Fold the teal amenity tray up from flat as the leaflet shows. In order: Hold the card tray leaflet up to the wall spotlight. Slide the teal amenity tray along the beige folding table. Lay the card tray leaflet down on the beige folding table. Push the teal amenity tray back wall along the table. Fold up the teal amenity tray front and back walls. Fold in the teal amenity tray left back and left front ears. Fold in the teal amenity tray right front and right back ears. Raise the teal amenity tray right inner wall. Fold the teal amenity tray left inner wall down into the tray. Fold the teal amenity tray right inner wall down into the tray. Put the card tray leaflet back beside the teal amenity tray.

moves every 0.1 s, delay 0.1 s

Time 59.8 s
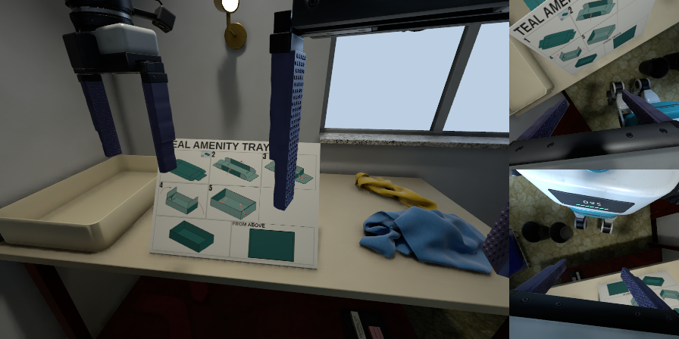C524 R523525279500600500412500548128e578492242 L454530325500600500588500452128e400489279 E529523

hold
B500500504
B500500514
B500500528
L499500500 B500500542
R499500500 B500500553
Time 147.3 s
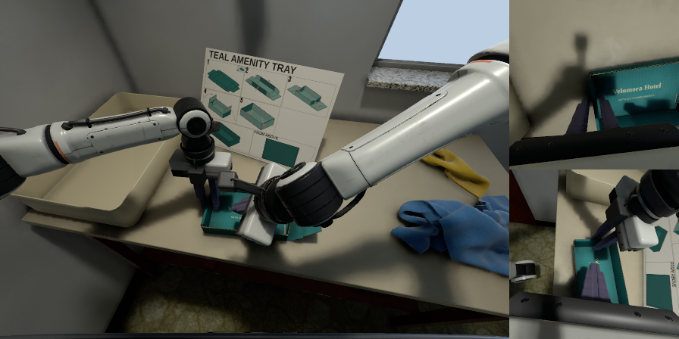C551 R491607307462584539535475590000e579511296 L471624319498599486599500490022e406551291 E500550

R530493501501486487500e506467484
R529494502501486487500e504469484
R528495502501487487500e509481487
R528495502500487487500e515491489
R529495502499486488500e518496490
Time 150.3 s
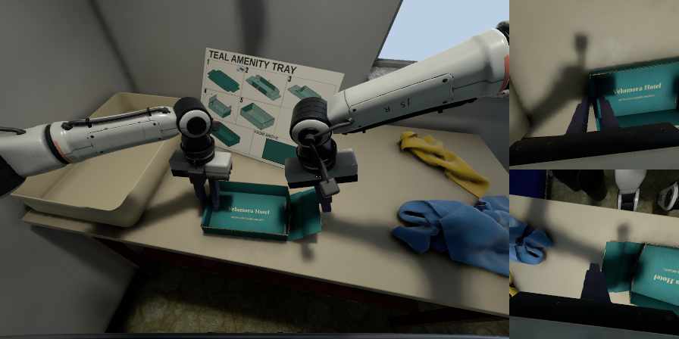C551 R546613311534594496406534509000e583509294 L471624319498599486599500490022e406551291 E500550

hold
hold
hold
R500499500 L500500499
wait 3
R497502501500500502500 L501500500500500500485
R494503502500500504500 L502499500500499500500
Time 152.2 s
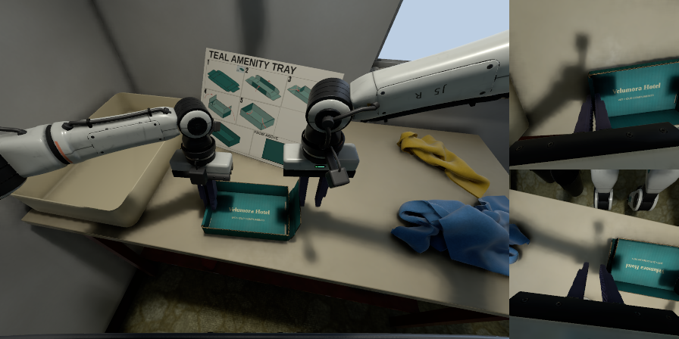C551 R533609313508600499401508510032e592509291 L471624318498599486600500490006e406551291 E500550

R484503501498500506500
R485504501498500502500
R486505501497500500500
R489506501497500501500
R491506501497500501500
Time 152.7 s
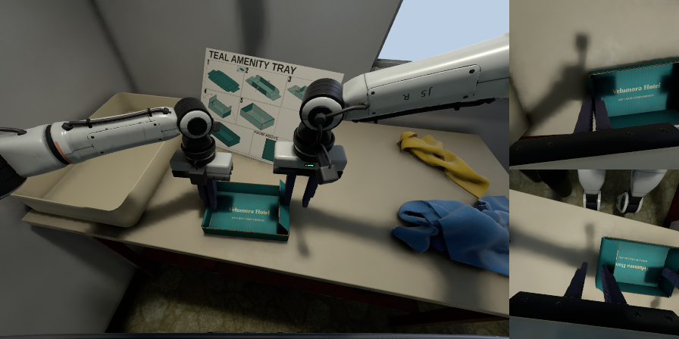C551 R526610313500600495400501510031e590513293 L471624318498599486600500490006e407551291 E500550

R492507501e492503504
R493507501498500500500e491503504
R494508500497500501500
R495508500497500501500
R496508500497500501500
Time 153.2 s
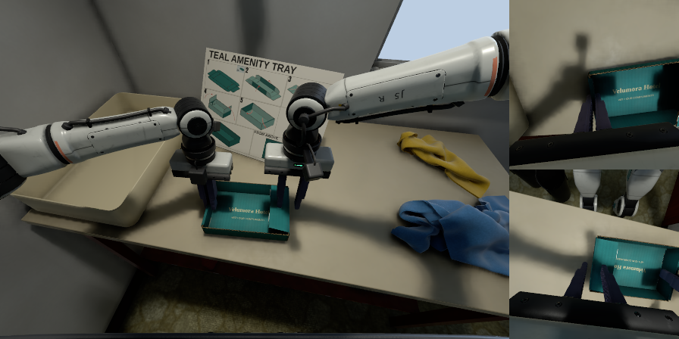C551 R522613314499600491400500510032e586515295 L471624318498599486600500491006e407551291 E500550

R497508501498500500500
R499509500498500500500
R499510500
R499511500
R500508500
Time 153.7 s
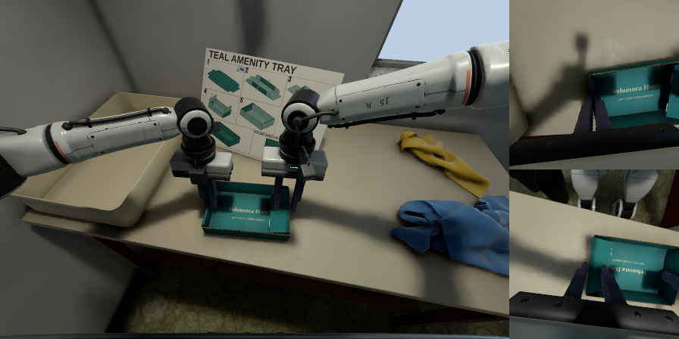C551 R520618314498599486400500510032e584519297 L471624318498599486600500490006e407551291 E500550

hold
hold
hold
R501505500
R501510500500500500487
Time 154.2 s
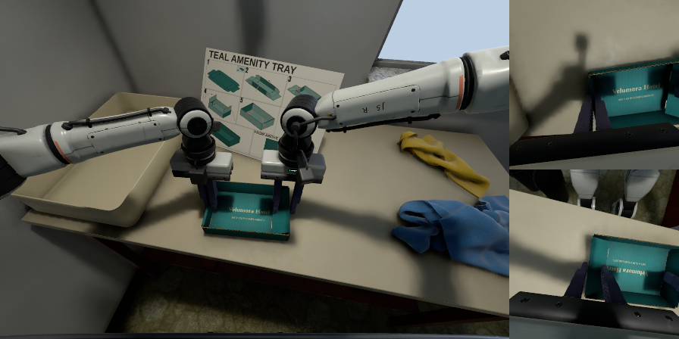C551 R520620314498599486400500510032e584520297 L471624318499599486600500490006e407551291 E500550

R502511500
R504508500500500500478 L500501500500500500518
R505505500
R504504500500500500492 L501500500
R504504500 L501497500
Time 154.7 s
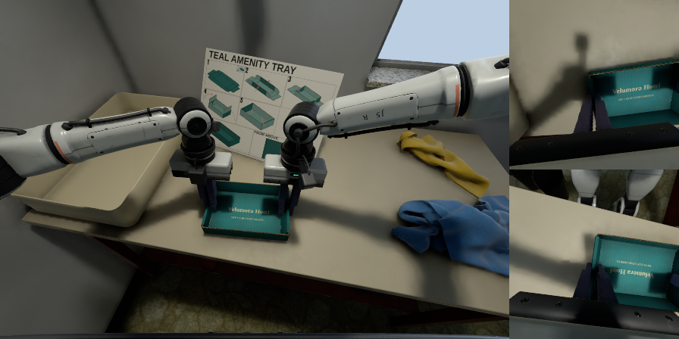C551 R521623314498599487400499510012e584522297 L471624318498599486600500491006e406551291 E500550

R504504500 L501491500
L500477501
L500466500500501499500
R503504500499500499497 L503473498503504496500
L506487495507508493496
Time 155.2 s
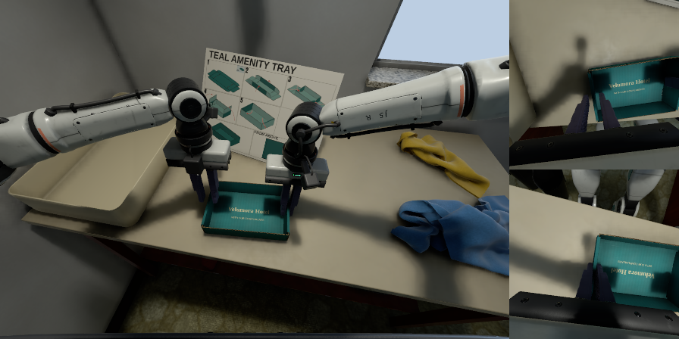C551 R522623314497599487400499509008e585522297 L471615318499599487599499490024e406547292 E500550

L509494494509511491500
L513495493509511490491e484499490
L517496492509511491500
R501504500499500499490 L519497492510511491496
L522497491511510492500
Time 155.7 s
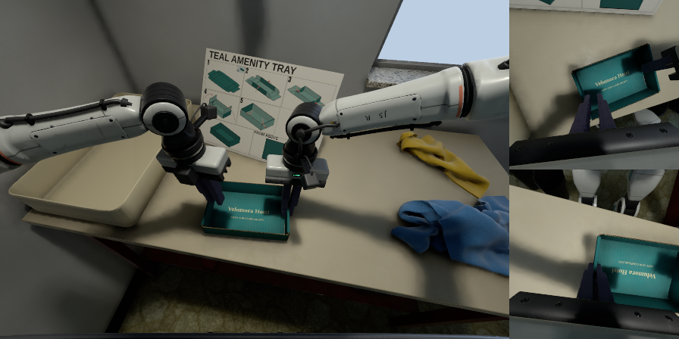C551 R522624314498599486400499509006e585523297 L477610315514599502595487471015e398546287 E500550

R501504500499500500515 L524498491511510492497
L525499492511510493500
L526499492511510493494
R501503500500501500493 L529499491512510493500
R500499500500500500487 L529500490513510493500
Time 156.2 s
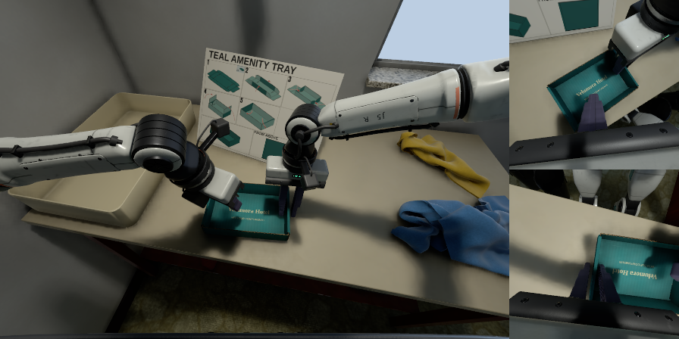C551 R523625314498599486400500509020e585523297 L492609309531593520583483448000e396550285 E500550

L529500491513510494500
R500500500500500500500 L528501493513509494500e510510503
L528502494514508495500
L527503493514508495500
L525503494514508495500
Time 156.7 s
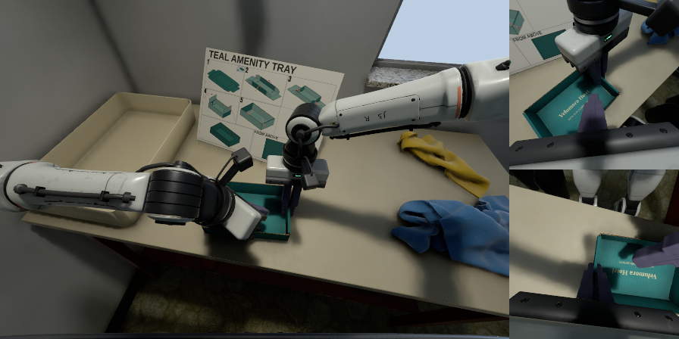C551 R523624314498599486400500509006e585523297 L506609305544583534572490432000e401556287 E500550

L524503495514508496500
L527504496510506497500
L527507498
L516509499
L505510500501500500500
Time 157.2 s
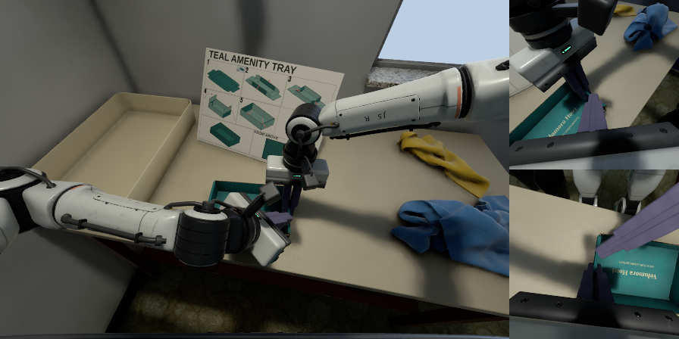C551 R523624314498599486400500509006e585523297 L522612303554572544564499423000e410565288 E500550

L500509500
L499507500e499500499
L499509500
R499500500500500500506 L499510500
L499511500
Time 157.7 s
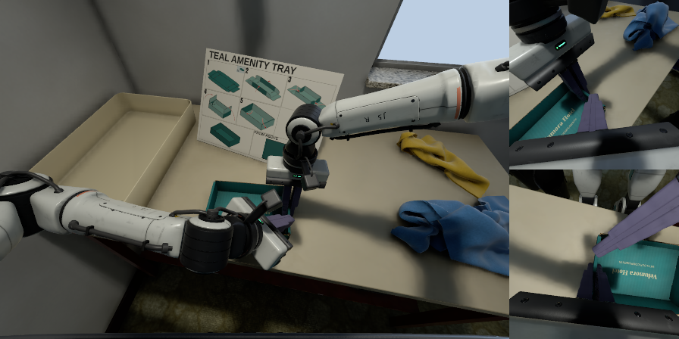C551 R523625314498599486400500509006e585523297 L522614303554571545564500423000e412567287 E500550

L499511500
hold
L499511500
hold
hold
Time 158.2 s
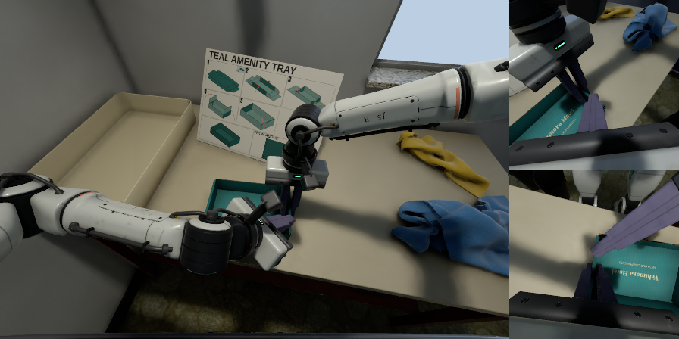C551 R523625314498599486400500509012e585523297 L522614303555570545563500423000e411568287 E500550

hold
R500500501500500500513 L497501500
R500499501 L496491499497499503500
R501493500 L494488495494496503500
R501484500500500500517 L489489491492493503500
R500472500 L487493489491492503500
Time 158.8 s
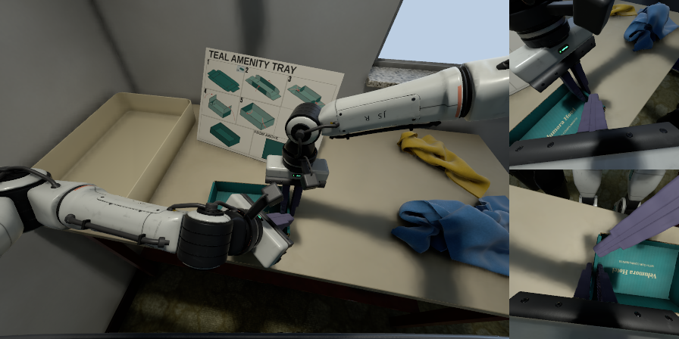C551 R523623314498599486400500509014e585522296 L521611302552574543566498425000e412565288 E500550

R500465500500501500505e505479494 L487495489490492503500
R503473504501507503500e514483491 L486496490490491504500
R507487509502514506500 L486497490491490504514
R509494510502516508500 L487498491491490504507
R509495510502516508500 L487499492491491505515
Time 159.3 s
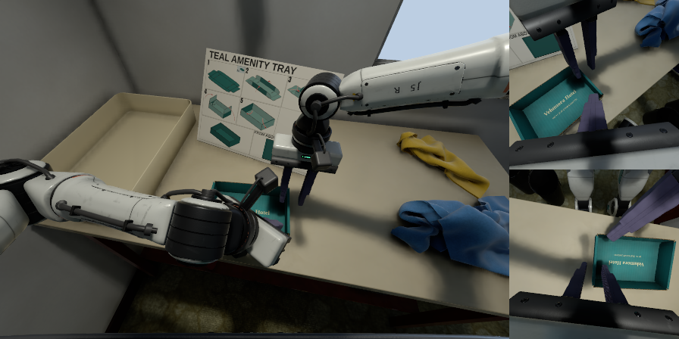C551 R524610316492599489402495520034e592515293 L513608296540584537577490438000e414563290 E500550

R509494510501516508500 L487499493492491505500
R509494511500517509504 L487500494492490504513e506496503
R509494511500516509500 L487502494492490505500
R510494510500515508500 L488502494492490505512
R510494510499516509500 L489503495493489505500
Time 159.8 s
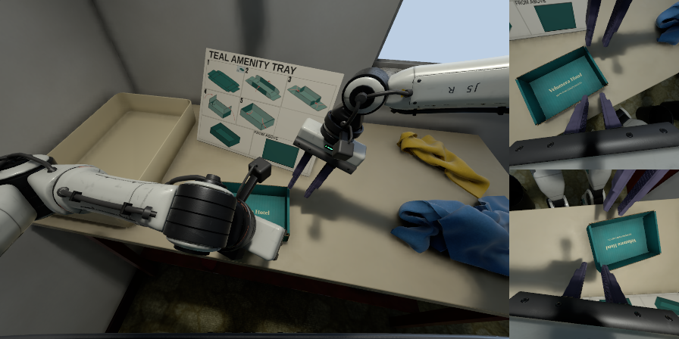C551 R529607321474596496415479549038e606517285 L506608292527592529588489455027e417562292 E500550

R510494511499516510500 L489505496493489505511
R511494511498516510500 L489505496493490505500
R511494511498516510504e517505484 L490506497494490506511e506493505
R511494511498515510500 L491507498494490506500e506486507
R511494511497514510500 L491508499494489506509e504486507
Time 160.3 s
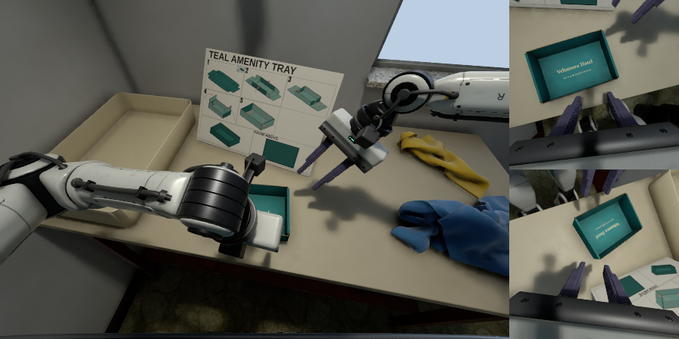C551 R534604327458591503436468570042e617520276 L501610290514597521596492472060e420562293 E500550

R510494511496514511500 L491512500495490505500e503495503
R510494512496514511500 L492515502496492504500
R511494511495514511500 L493520504497496503500
R511494511495513511504 L494522506
R510494511495513511500 L496515504
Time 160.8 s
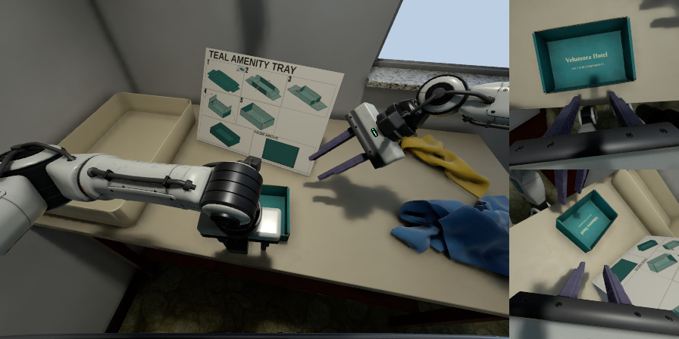C551 R540600333443581511465464586042e624525268 L496616290502599514599500490070e421560294 E500550

R510493512494513512500
R511493512493513512500
R511494512493512512500
R510494512493511513500
R509494512493511513504
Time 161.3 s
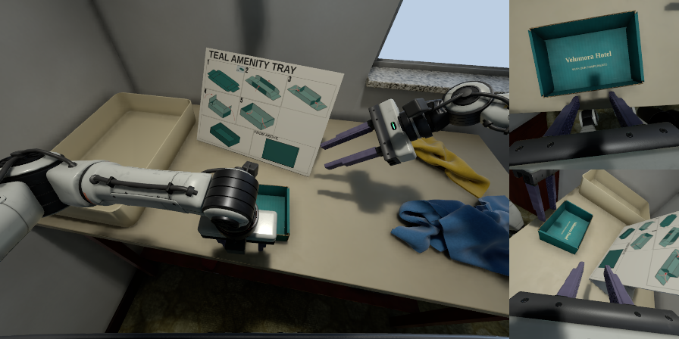C551 R547596340428567518498472596046e628531263 L494622291501599513599500490070e419562293 E500550

R509494512493511513500
R510493513492510513500
R510493513492510513500
R508494513491510514500
R508494513491509514500
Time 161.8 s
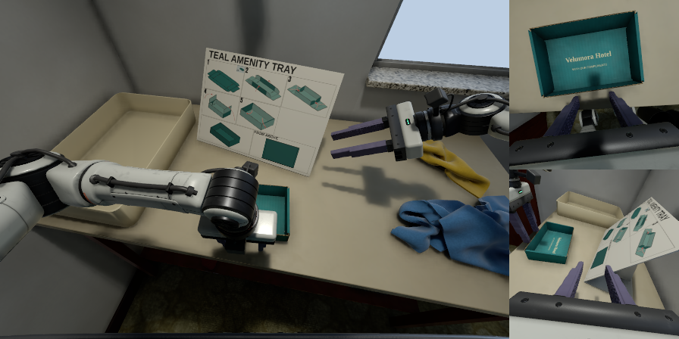C551 R551593346419553524520487597050e629536261 L494621291501599513599500490070e419562293 E500550

R507494512492508513500e497506506
R507494513491507513500
R506494513491507514500
R505494513491507515500
R506494513490506514500
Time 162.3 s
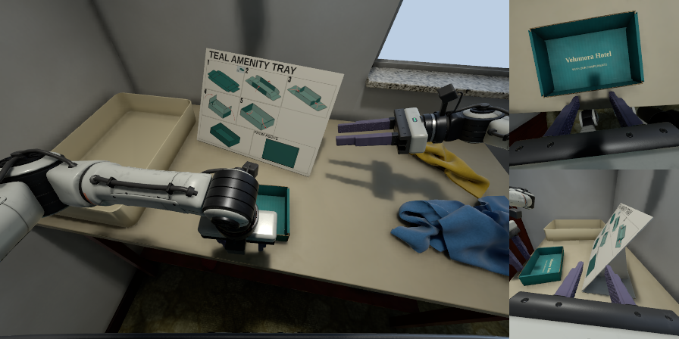C551 R556589354411534530536513592050e627540264 L494622291501599513599500490070e419562293 E500550

R505494514490505514500
R504494514490505515500
R503494514490504515500
R503493515490504514500
R502492519493503510500
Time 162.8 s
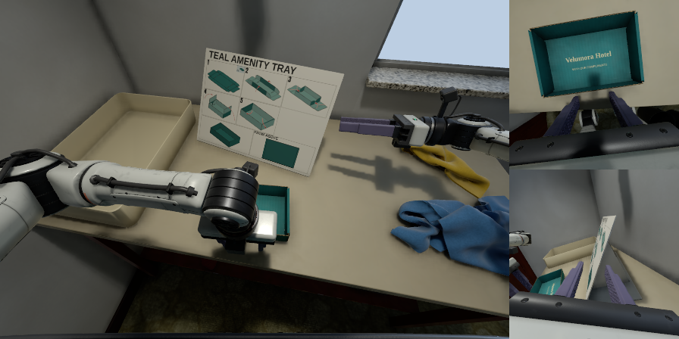C551 R558586361407514534537541583050e623547269 L494622291501599513599500490070e419562293 E500550

R502492521497501505500
R500494514
hold
R501500500500501500500
hold
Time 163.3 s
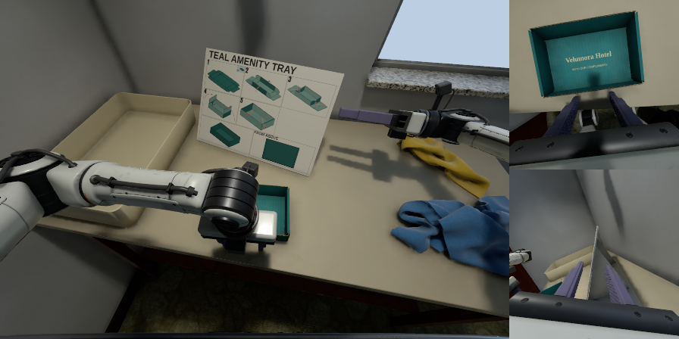C551 R559583369407508535534550579050e617550275 L495622291501599513599500490070e419562293 E500550

R497501501
R482502507
R466503512
R461503514e485501514
R466503513500501500469e486500513
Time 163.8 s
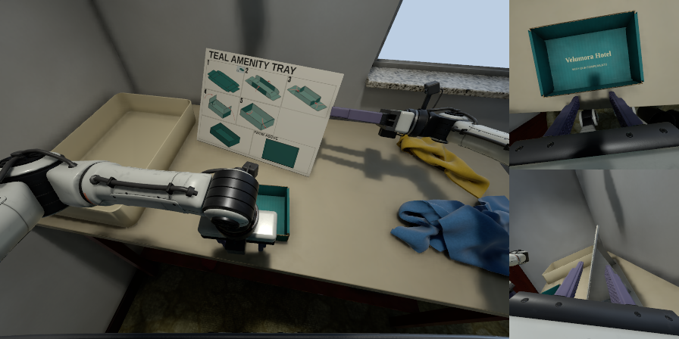C551 R554583371407507536535550579050e614551278 L494622291501599513599500490070e419562293 E500550

R477502509
R488502505
R495500502
hold
hold
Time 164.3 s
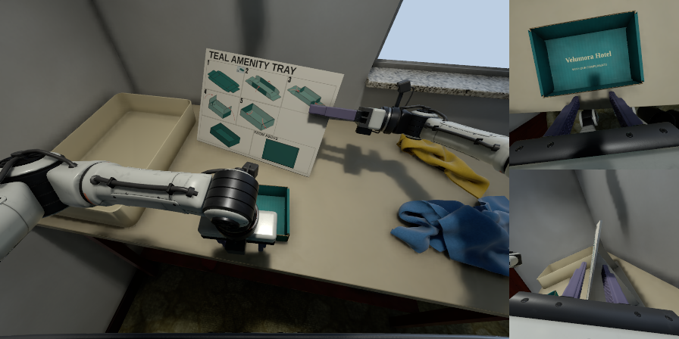C551 R540584376407507537535550579025e609551282 L494622291501599513599500490070e419562293 E500550

R501500500500500500481
hold
hold
hold
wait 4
R501480500
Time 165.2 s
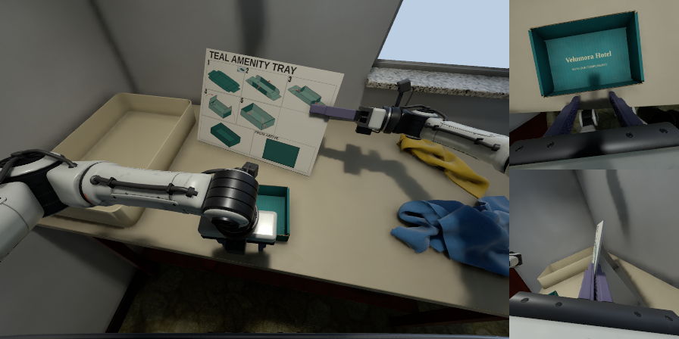C551 R540584376407507536535550579003e609551282 L495622291501599513599500490070e419562293 E500550

R501459500 L501500503501500500500
R500444500 L502500518505500499500
R498448499 L504501536509502499500
R499460500 L505501546512502499500
R500474500 L507501549514502498500
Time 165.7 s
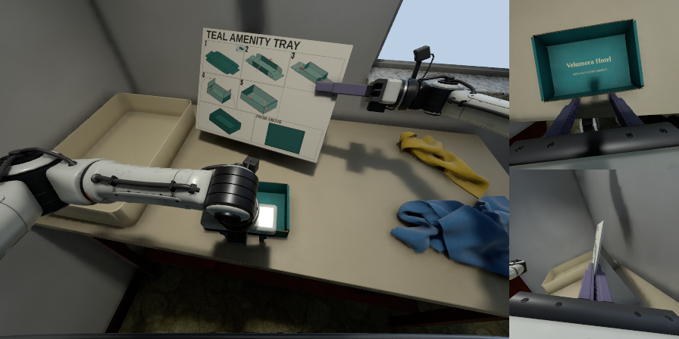C551 R541568376408510537537550578003e615541279 L495622297502598518599500490070e419561293 E500550

R500486500 L507501549516502498500e500493503
Re499497502 L507501550516502498500
L508501550515502497500
L508501548515502497500
R500499500501500502500 L507501548516502498500
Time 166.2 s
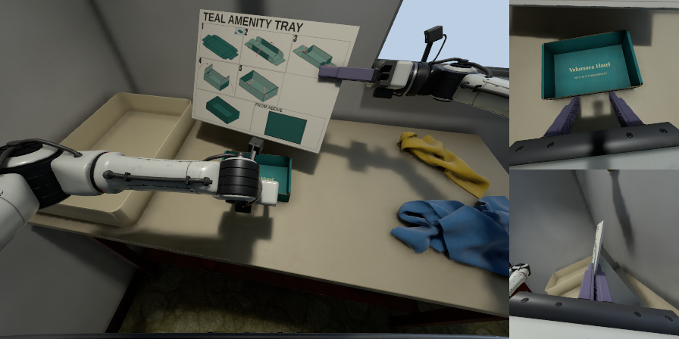C551 R541558376407509537536550579003e616537279 L499623326507589545599500485070e420558294 E500550

L507501547515502498500
L506501538512501497500e503502500
L503499523508501498500
L493495495499501500500
R500499496501499502500 L483492468490500501500
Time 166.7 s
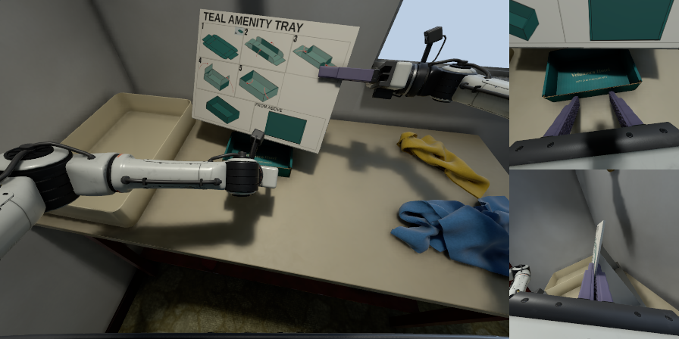C551 R541558376407508537536550579003e616537279 L502623348511576564599500483070e421559294 E500550

R501498477501497502500 L479491455485500502500
R503497456500495502500 L478491452484500503500e482487498
R505497446500494502500 L479491452484500503500
R504498444501492502500 L478491453484500503500
R503498446501492502500 L477491453484500503500
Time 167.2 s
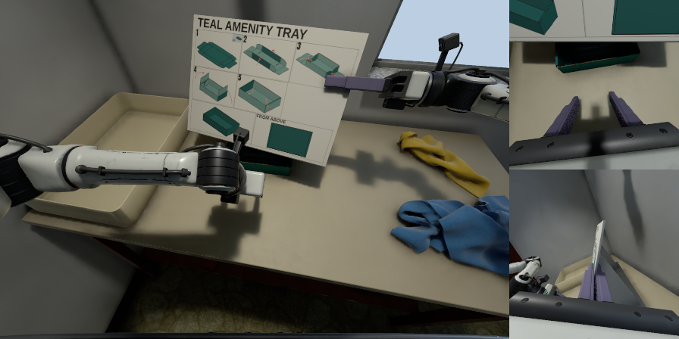C551 R542558360405508531531550581003e624536268 L492618326508589544598500482070e411554292 E500550

R503499446500493502500e519495466 L478490452483500504500
R504500445500493502500e516495467 L478491452483500504500
R504500445501493502500e514500466 L477491451483500503500
R502502446501493502500 L477491451483499503500
R501506448500494502500 L477491452483500504500
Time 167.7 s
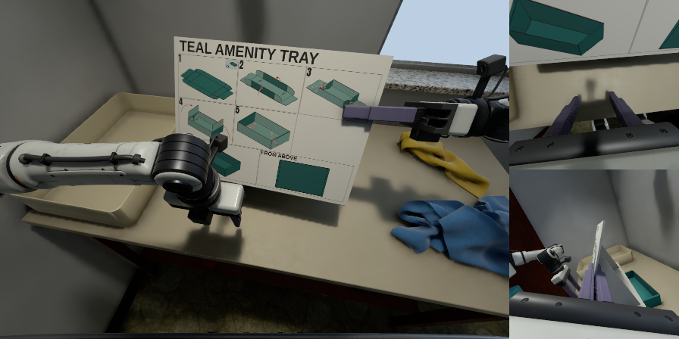C551 R544558331402507519520550584003e634535249 L480613301504599516598499482070e402551289 E500550

R500520459500496502500 L480492457485500503500
R499535472500498501500 L484493465488500503500e490495495
R498546485 L490496479492500502500
R499548493
R500539497
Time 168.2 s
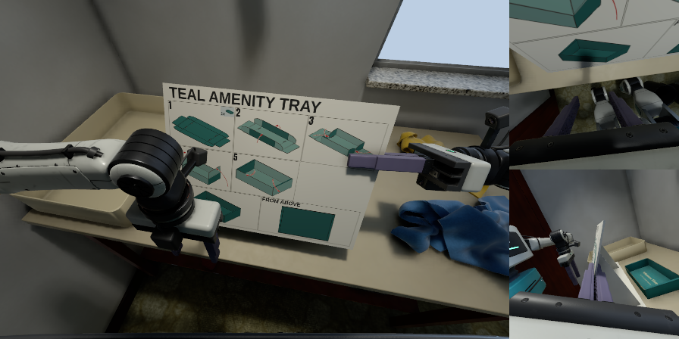C551 R544572312401507514516550585003e637537239 L471609282499600494598500483070e396549285 E500550

R500525499499499499537
R499511499
R499504499
hold
hold
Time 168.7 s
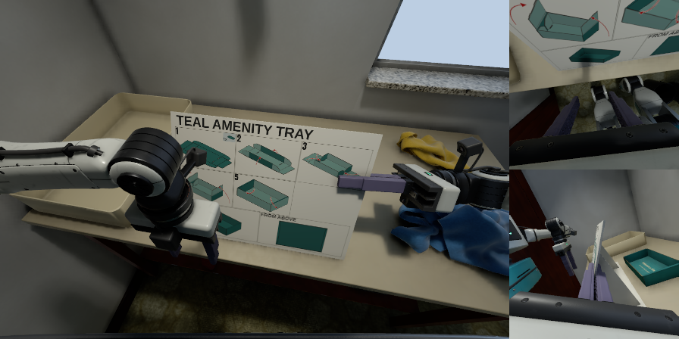C551 R543584311401507513515550585003e636540243 L470609281499600493598500483070e396549285 E500550

R500500500500500500500
hold
hold
R502500500
R510500499
R521499498
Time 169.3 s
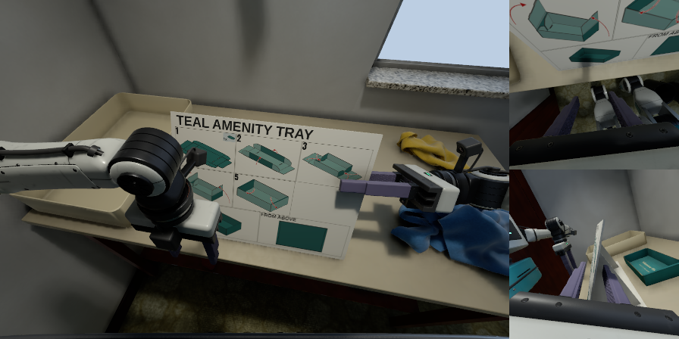C551 R544584311401507513515550585040e636540243 L470609281499600493598500483070e396549285 E500550

R535497495
R545496494
R549496494
R546496494
R537497495
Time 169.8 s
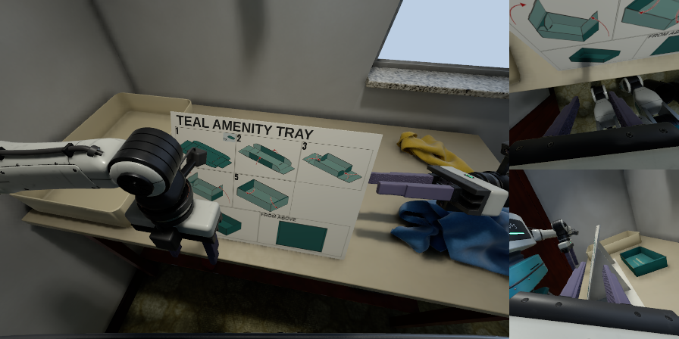C551 R561583309401507513515550585040e638538236 L470609281499600493598500483070e396549285 E500550

R527497496
R514498498
hold
R500500500
hold
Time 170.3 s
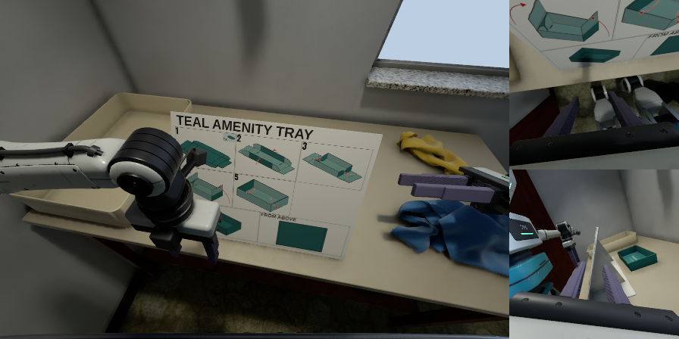C551 R576581307401507513515550585040e638538234 L470609281499600493598500483070e396549285 E500550

hold
hold
hold
hold
hold
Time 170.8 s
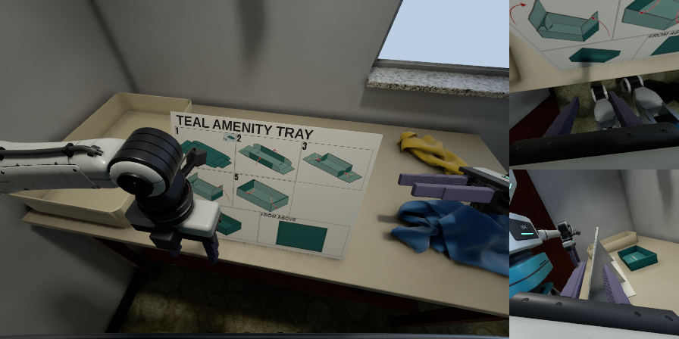C551 R576581307401507513515550585040e638538234 L470609281499600493598500483070e396549285 E500550

hold
hold
hold
hold
hold
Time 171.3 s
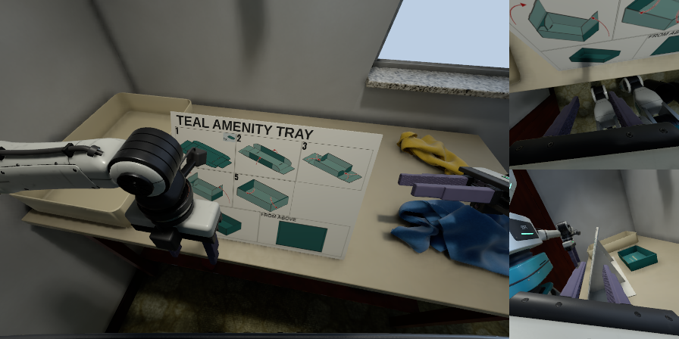C551 R576581307401507513515550585040e638538234 L470609281499600493598500483070e396549285 E500550

done
